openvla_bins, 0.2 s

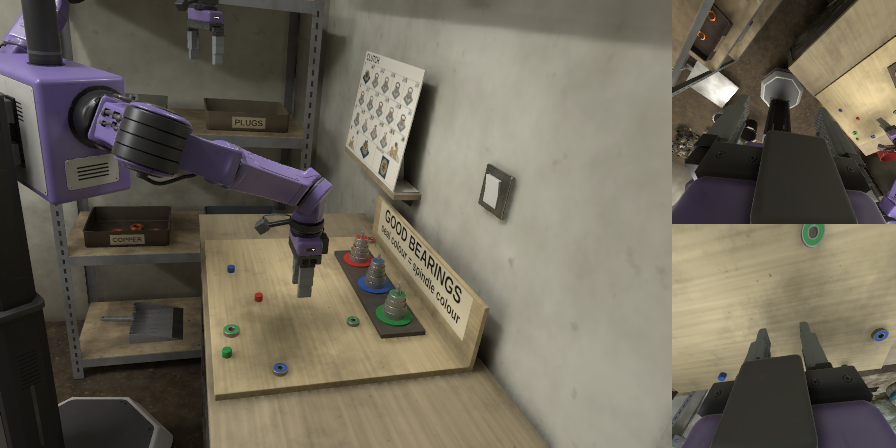R -72 128 1032, -10 91 40, 27 41 -87, 44. L -364 -465 1368, -11 91 40, 78 33 -54, 94. Base. Camera 1481, 11 -91 -40

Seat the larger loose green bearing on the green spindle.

98 141 109 128 128 128 120 128 128 128 128 128 128 255 128 128 128
